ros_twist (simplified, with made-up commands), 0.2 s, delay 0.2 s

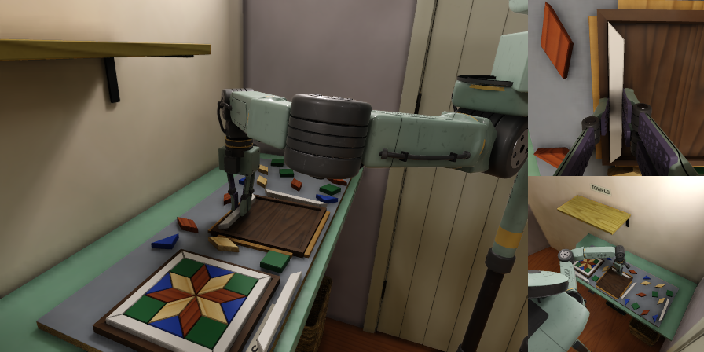R 703 19 799, 0 0 -100, -100 -1 0, 16. Base. Camera 371 670 1164, 36 -86 -37, -92 -39 2

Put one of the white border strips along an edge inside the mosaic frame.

twist: {linear: {x: 0.000, y: 0.000, z: 0.000}, angular: {x: 0.00, y: 0.00, z: 0.00}}
gripper: {position: 0.031}
cmd_vel: {linear: {x: 0.000, y: 0.000}, angular: {z: 0.00}}
